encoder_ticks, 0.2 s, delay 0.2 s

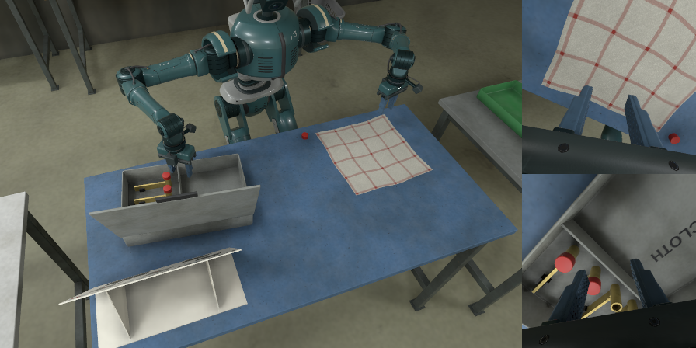R joints 96 97 -91 107 -89 95 -123, 328 -511 121, 0 0 -100, 74 67 0, 52. L joints 85 55 -71 101 -90 105 50, 460 279 168, 1 0 -100, 7 -100 0, 41. Torso joints 352. Base. Camera 1137 -694 1075, -54 33 -77, 51 86 2
3135,3156,1014,3261,1032,3127,651,52,3020,2677,1235,3202,1025,3239,2615,41,352,0,0,2048

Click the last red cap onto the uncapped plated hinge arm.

3102,3108,1033,3442,1048,3107,881,52,3020,2677,1235,3202,1025,3238,2615,41,352,0,0,2048
